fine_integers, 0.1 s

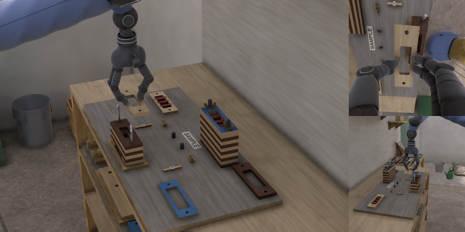R 651 -83 209, 1 1 -100, -100 1 -1, 33, tips 0 -31 177, 15 25 178, -15 25 178. Base. Camera 199 -1721 1025, 30 83 -47, 93 -36 -3
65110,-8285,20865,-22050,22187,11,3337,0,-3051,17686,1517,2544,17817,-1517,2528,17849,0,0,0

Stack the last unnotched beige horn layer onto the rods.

64875,-10727,20637,-22055,22172,27,1846,0,-186,16586,1517,434,17087,-1517,411,17051,0,-2,-2
